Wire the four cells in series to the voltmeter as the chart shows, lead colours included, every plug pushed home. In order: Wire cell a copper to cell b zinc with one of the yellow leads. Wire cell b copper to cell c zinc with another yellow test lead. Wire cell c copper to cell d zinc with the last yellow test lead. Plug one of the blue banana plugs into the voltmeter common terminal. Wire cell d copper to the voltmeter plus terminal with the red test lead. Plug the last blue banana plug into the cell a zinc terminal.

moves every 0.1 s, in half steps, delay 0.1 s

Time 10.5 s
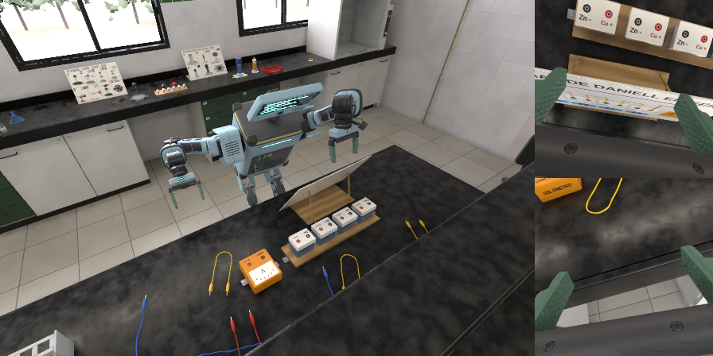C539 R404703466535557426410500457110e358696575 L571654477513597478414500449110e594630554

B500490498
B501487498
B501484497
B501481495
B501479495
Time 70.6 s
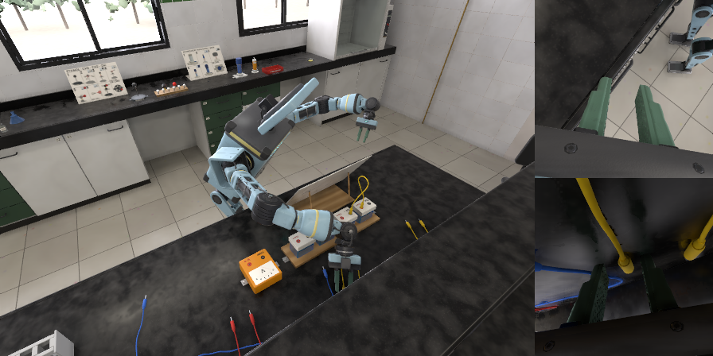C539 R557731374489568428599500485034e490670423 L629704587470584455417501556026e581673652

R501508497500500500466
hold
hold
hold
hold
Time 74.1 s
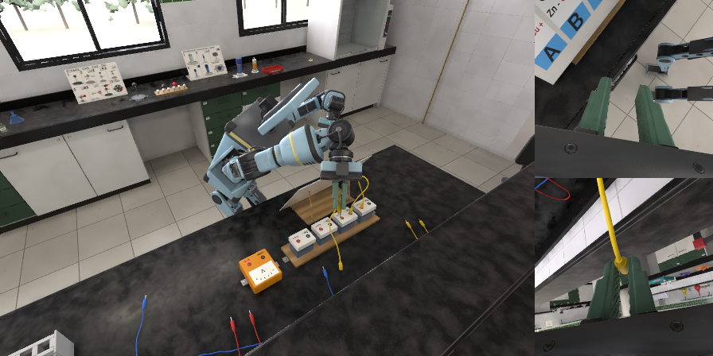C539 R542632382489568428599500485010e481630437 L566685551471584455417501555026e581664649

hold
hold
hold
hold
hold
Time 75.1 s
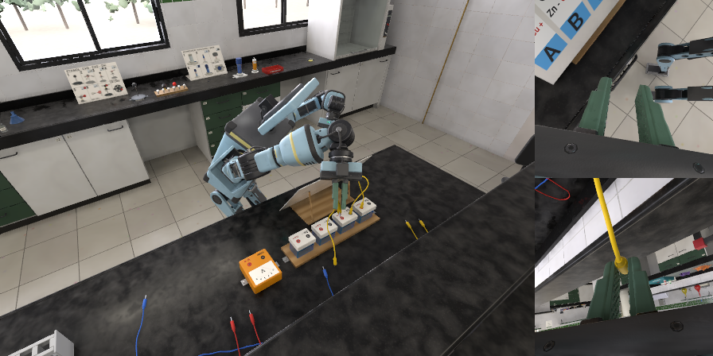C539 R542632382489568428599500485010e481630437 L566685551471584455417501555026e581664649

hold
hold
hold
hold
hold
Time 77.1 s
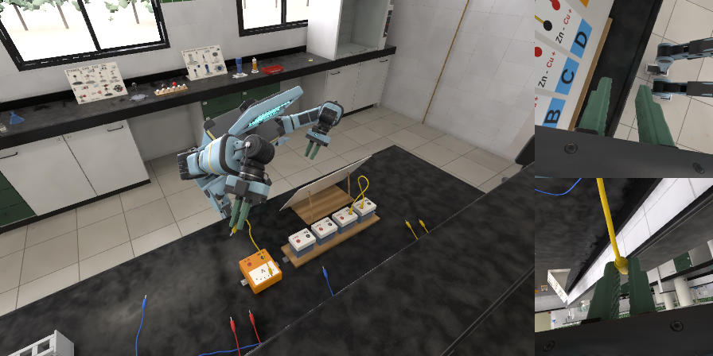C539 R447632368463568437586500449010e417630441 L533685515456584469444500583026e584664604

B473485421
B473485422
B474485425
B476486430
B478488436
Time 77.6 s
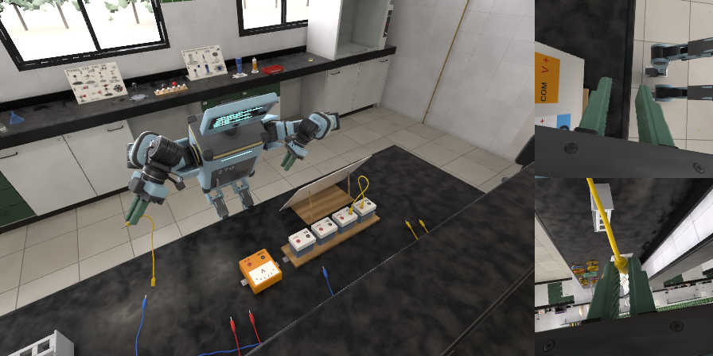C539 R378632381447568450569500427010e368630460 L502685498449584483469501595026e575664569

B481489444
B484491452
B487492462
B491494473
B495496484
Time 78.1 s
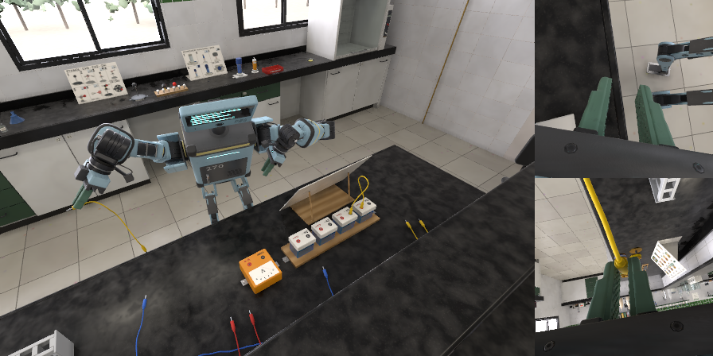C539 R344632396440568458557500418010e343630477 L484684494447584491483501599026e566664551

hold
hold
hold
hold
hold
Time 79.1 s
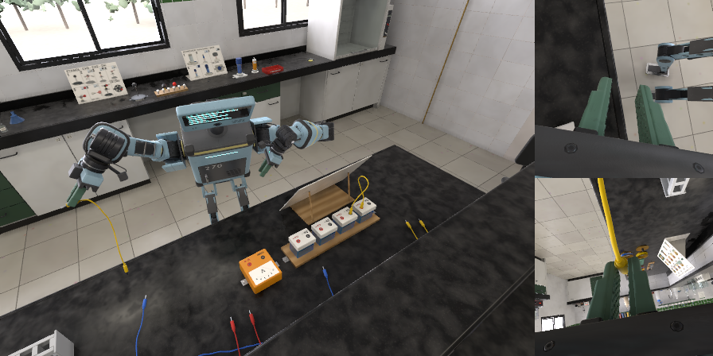C539 R343632396440568459557500418010e342630478 L483685493447584491484501599026e565664550

hold
hold
hold
hold
hold
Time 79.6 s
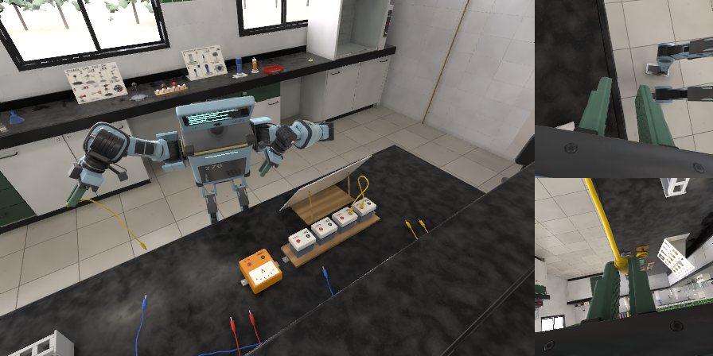C539 R343632396440568459557500418010e342630478 L483685493447584491484501599026e565664550

hold
hold
hold
R537496494492482492500
R576492490484464483500
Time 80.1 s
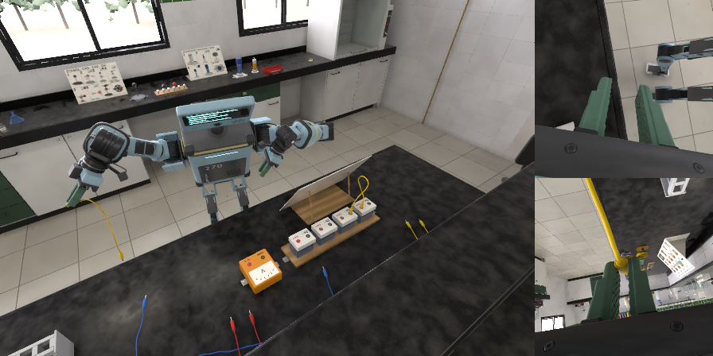C539 R346632395443569455561497420010e341630478 L483685493447584491484501599026e565664550

R605500494482458484500
R621512499482460491500e484520491
R630520501483464495500e500528477
R629522505484468498500e511524476
R627522513485470500500
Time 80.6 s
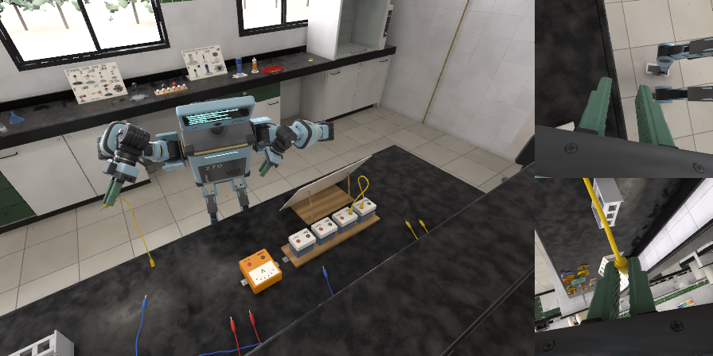C539 R381635396472562426584480450010e339634476 L483685493447584491484501599026e565663550

R626520519485470502500
R625520521486468504500e529516479
R625522523486468504500e536518477
R623520528484468506500e536510481
R624518533484468506500e539504486
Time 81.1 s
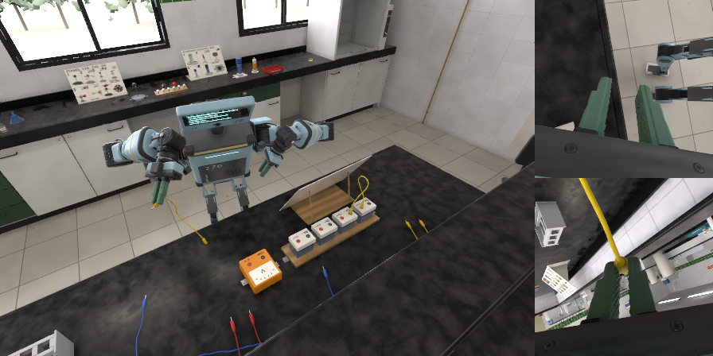C539 R411640402490551414595479477010e347638471 L483685493447584491484501599026e565664550

R623516537483466508500e543500489
R620518540483466510500e540502491
R619514544481462509500e540500492
R616514545481460509500
R608510545478458511500
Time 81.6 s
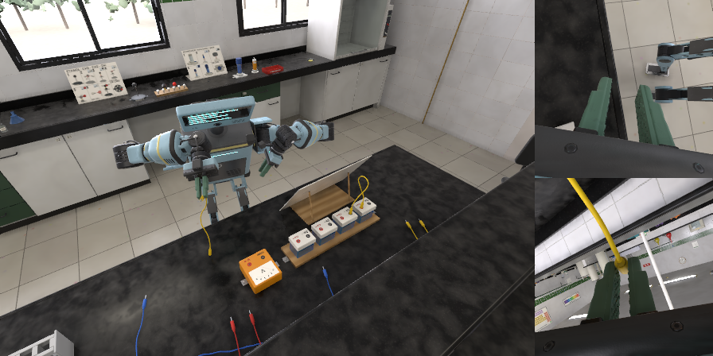C539 R444644413517536408598486513010e358638468 L483685493447584491484501599026e565664550

R598508544478456512500
R580508541478454512500
R561508534478458511500
R532504519488474505500
hold
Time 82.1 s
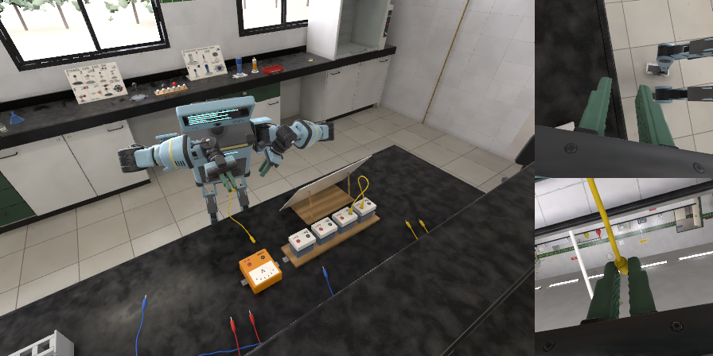C539 R463646423547523415588500548010e360641466 L483685493447584491484501599026e565664550

hold
hold
hold
hold
R483538516e484508498
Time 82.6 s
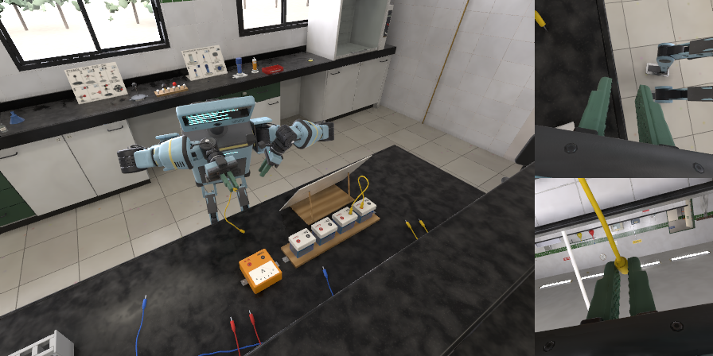C539 R463646423547523415587499548010e360641466 L483685493447584491484501599026e565664550

R468576533e469522493
R459598541e466534488
R459600542
R460602545
R458602544501502502500
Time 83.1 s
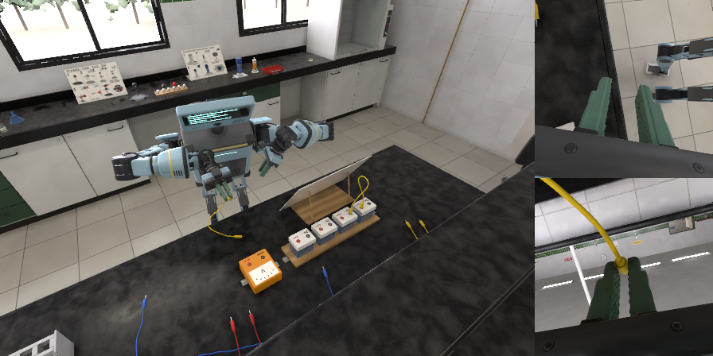C539 R451673435547522415587499548010e352650463 L483685493447584491484501599026e565663550

R452592538505510505500
R445580526510520509500
R438568497518534511500e508510494
R433560471523542508500e507510496
R432558454527544506500e499512498
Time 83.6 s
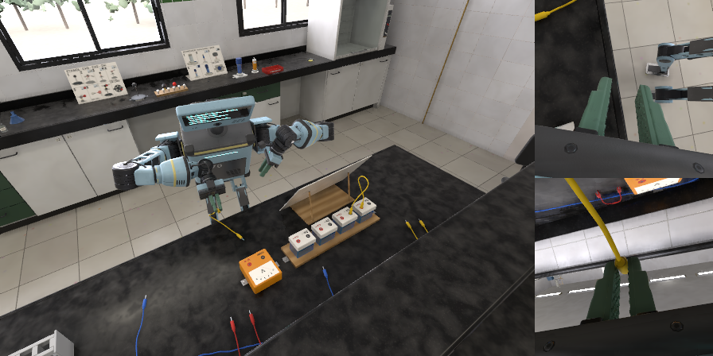C539 R437691436526535410596501528010e351657461 L484685493447584491484501599026e565664550

R434560448530544504500e495524495
R440560454531542500500e500530494
R452562464532542499500e502524492
R465566478534540497500
R478560490534534497500
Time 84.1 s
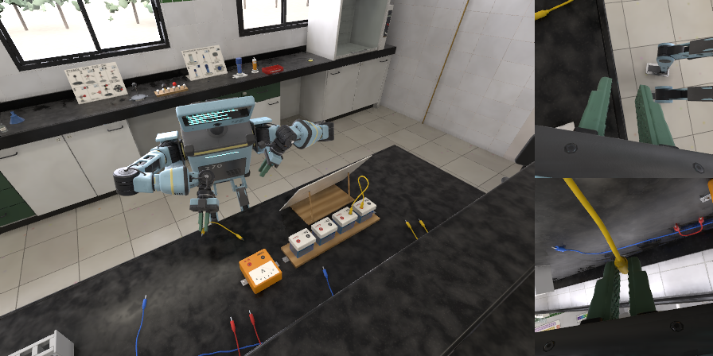C539 R423708426492560421599499489010e352664459 L483685493447584491484501599026e565664550

R488538497521520498500
hold
hold
R500498500500500500500
R498500499 L501500498499502498515
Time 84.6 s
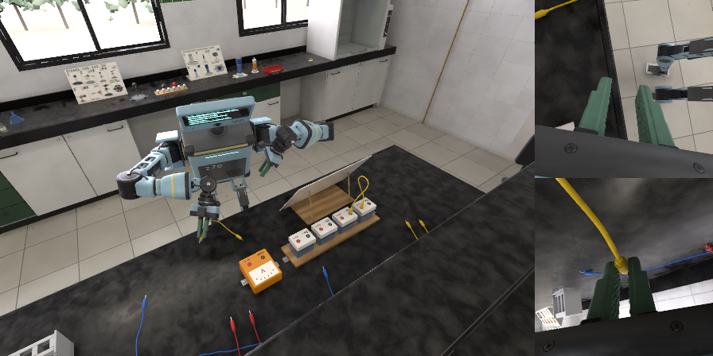C539 R421713425486568428598500480010e353666459 L483685493447584491484501599026e565664550

R492498500499502498500 L500498494491516487500
R485496502497502497500 L497496489482530476500
R479498502497502497500 L492498477477536471500
R477500502497502497500 L488500468476536468500
R477502500 L483500458474536468500
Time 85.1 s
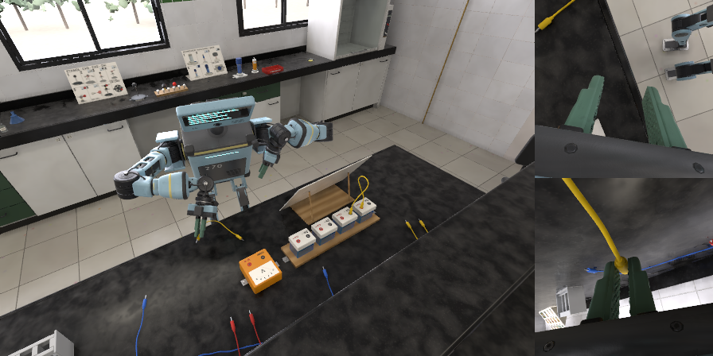C539 R416712426486566427598497479010e349666459 L482684487465593487515519597041e560659540

R477504500 L477502450473536470500e461470447
R479504500 L473506442473534470500e455470446
R479504500 L468508437473534470500e453476445
R479502500499500498500 L464512436473532470500e447480444
R479502500 L463514433471532469500e448484448
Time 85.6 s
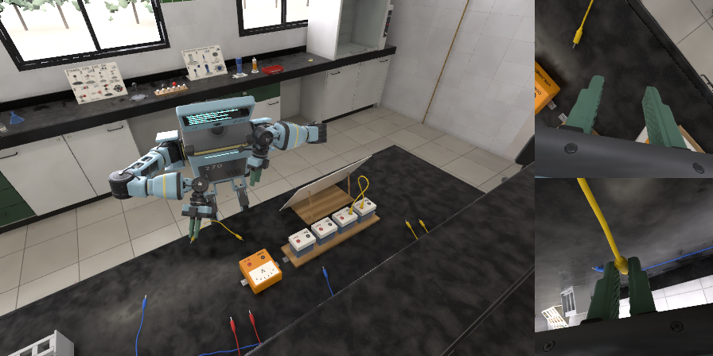C539 R411713426486566426598496479010e342667461 L475686473484595474548530582041e548653525

R479502500500500500500 L458518434469532469500e445484451
R481502501 L458522436469530469500
R482500499 L457526438470530467500
R482500499 L458530442468528466500
R482502499502500501500 L458534451468526466500
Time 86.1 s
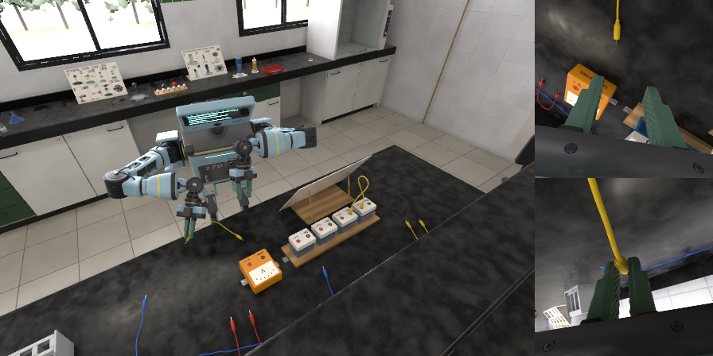C539 R406713426486566426598496479010e337668463 L463694455504586448580528553041e534650513

R484502498 L459538459469526464500
R484502498501498502500 L465542469469524462500
R486504498501498502500 L472544480469520462500
R488506499503498503500 L480542488472516461500e446494477
R490508499505498504500 L489538495473512461500e443490480
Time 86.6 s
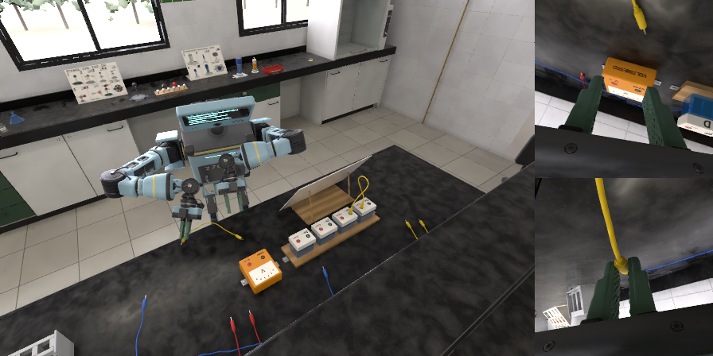C539 R402714425486568428598499480010e333668464 L455704448518567428594509532041e519650504

R494504500503498503500 L494522498482506474500e462494487
R498502499 L498508499494502490500
R500500500
hold
hold
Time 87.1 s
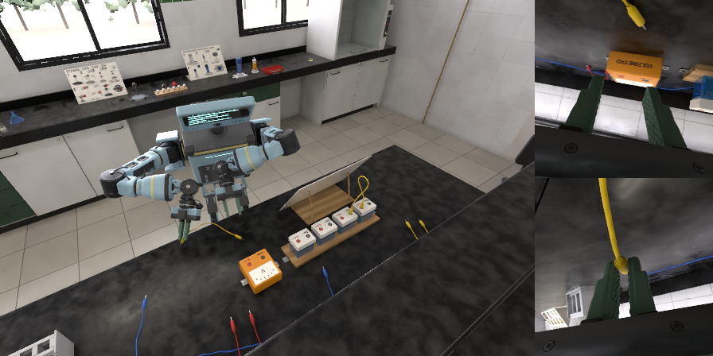C539 R401715425486568428598500481010e332668464 L455706448523559422596500528041e514649503

hold
L503534482498492501500
L506568464495484503500
L508586465500482500500
L510582474504486499500
L510574480504492501500
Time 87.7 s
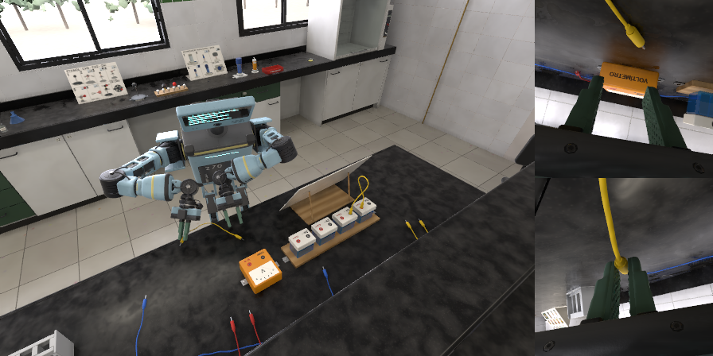C539 R401715425486568429598500481010e332668464 L456720442531558425593500538041e509660497

L509562484
L505536489500500500500
hold
hold
L499500502
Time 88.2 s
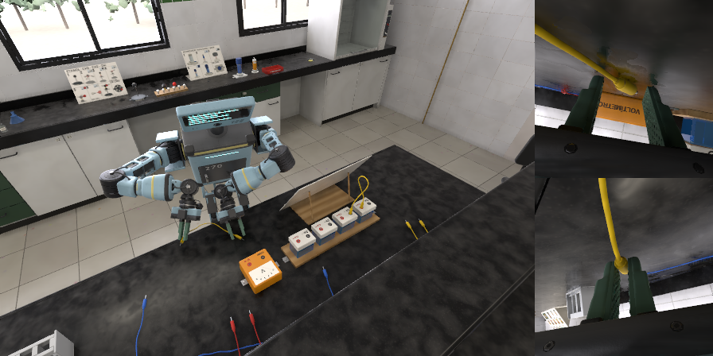C539 R401715425486568428598500481010e332668464 L458731439532559426592500540041e508665496

L500500500500500500460
hold
hold
hold
hold
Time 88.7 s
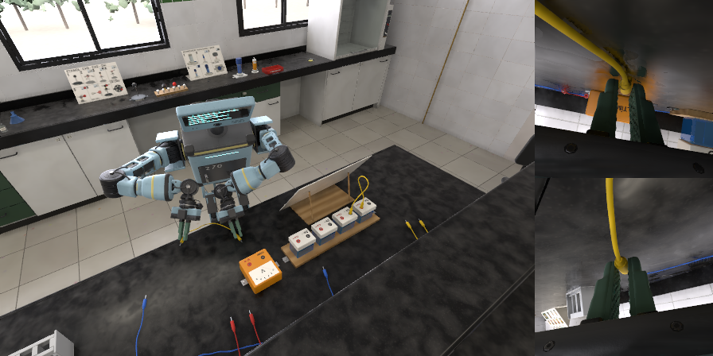C539 R401715425486568428598500481010e332668464 L458731439532559426592500540010e508665496

hold
R502496501501502498500 L500496500500498500500
R507480504506510485500e502500499 L501474502501494504500e501480504
R517462507513520470500 L504448501503488511500
R528450512517524463500 L514442502509476521500
R541444518519522464500e515468500 L526448505514466531500
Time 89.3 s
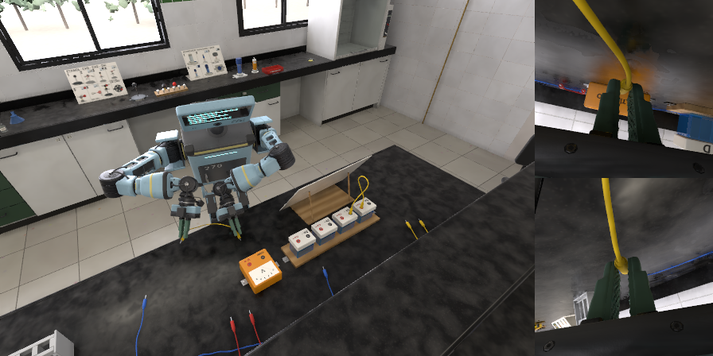C539 R404708427490576436594485468010e333667464 L459722439534564431587507549010e510661497

R554436523519522464500 L537440508515462535500
R563430528520522464500 L544428512513462535500
R568428532522520465500 L548416515512462537500
R571428535522520465500 L550412520512462537500e551468533
R575426538524518465500 L554406528514462537500e554468538
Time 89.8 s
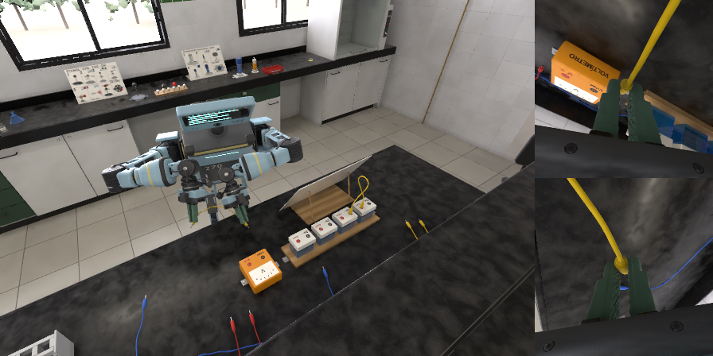C539 R419692433504587451578466448010e343659463 L469705442531581450562523575010e523655504

R578424539524516467500 L552404536514464537500e555470542
R578426541525514470500 L553404542512466539500e552474544
R577428543527514470500 L549404547512466539500e550476545
R577428543530514469500 L548406551514466539500e547478547
R577428545530512469500 L543408556513468541500
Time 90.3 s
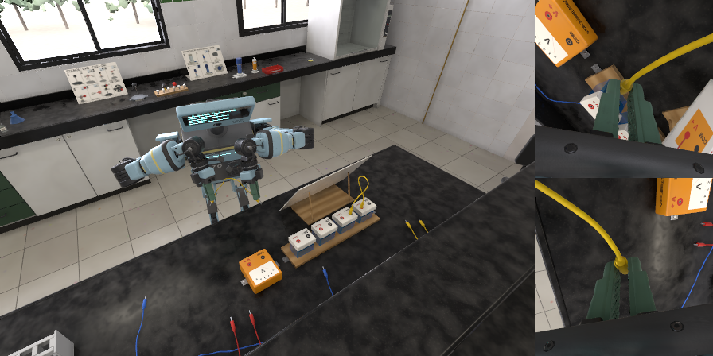C539 R442670446527592473556462426010e358651462 L484676455510595470520528594010e537648516

R575432544531512469500 L539414559513468541500
R573434543535510470500 L535418562513468543500
R567438542537508473500 L526426561513470543500
R561444540537508473500e536492504 L522434560510472544500e540498551
R554454538539506473500 L516444554510472544500
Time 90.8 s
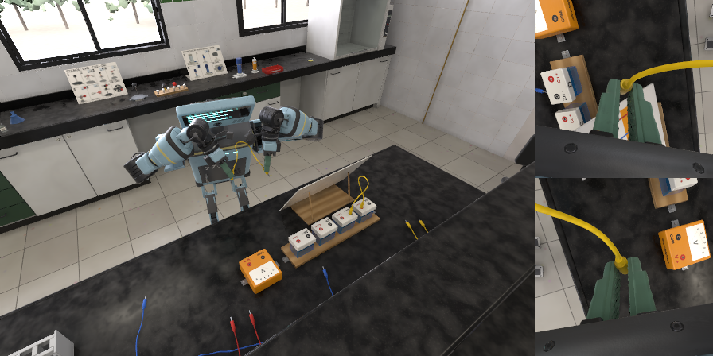C539 R459654456547588496541475412010e371648463 L492657470481596478485519597010e549646529

R545462533540504476500 L511454549510474546500
R536476527539500478500 L503468534507474548500
R528486520537500479500 L500482523506476545500
R516496511524500488500 L499492510504486528500
L499496502
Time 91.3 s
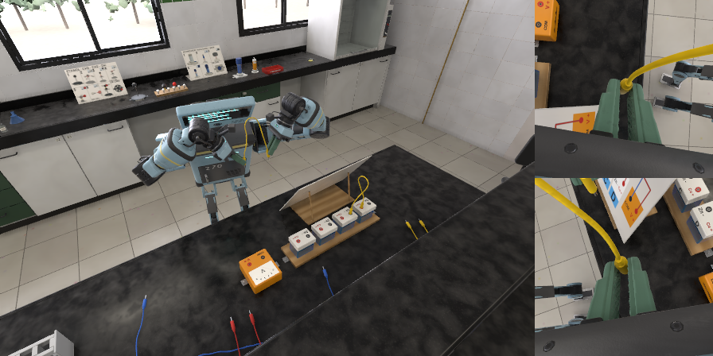C539 R470647464564573524536500407010e375653461 L493647480448582475457500590010e558653539

hold
R498500499
L500500500
hold
hold
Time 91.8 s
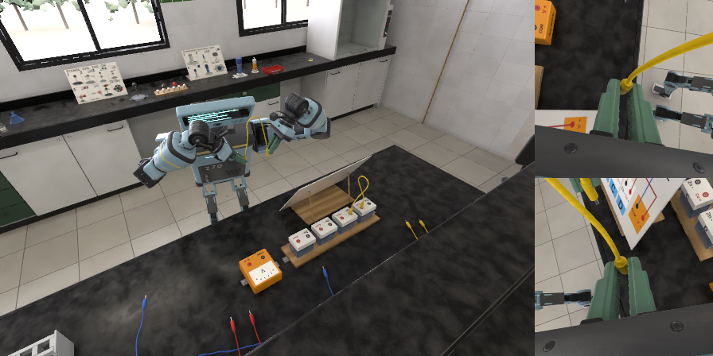C539 R470646464564573524536500407010e375654461 L493647480448582476457500590010e558653539

B500501500
B500503500
B500506499
B501510498
B501514496
